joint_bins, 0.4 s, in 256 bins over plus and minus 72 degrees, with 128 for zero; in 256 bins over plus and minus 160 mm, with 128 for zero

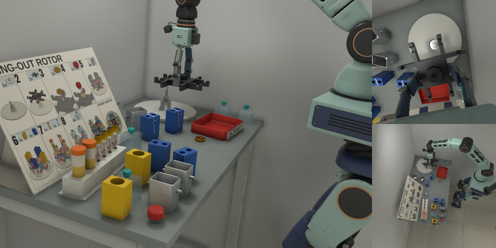R joints -6 48 -9 75 8 59 -18, 628 6 150, -2 0 -100, 23 -97 -1, 81. Torso joints 398. Base. Camera -206 1130 468, 55 -77 -33, -79 -60 9

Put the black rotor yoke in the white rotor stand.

132 151 129 87 128 146 130 131 128 128 128 128
